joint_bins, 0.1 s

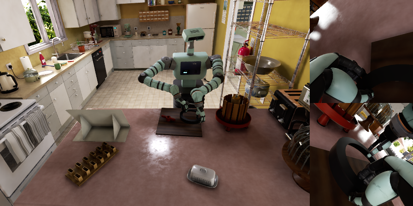R joints 65 57 -77 117 44 -52 75, 460 -74 65, 17 13 -98, 79 58 21, 16, tips 13 25 104, 19 55 105, 5 52 105. L joints 83 13 -72 47 87 -100 119, 592 23 64, -18 -13 -98, -79 -58 22, 15, tips 13 -25 104, 20 -53 105, 5 -53 104. Torso joints 319. Base. Camera 1739 -191 879, -86 -8 -50, -7 100 -5

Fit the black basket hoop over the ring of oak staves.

133 130 128 129 135 131 123 1 129 129 127 128 128 128 128 128 128 130 132 130 134 132 121 133 1 128 128 128 128 128 128 128 128 128 128 128 128 128
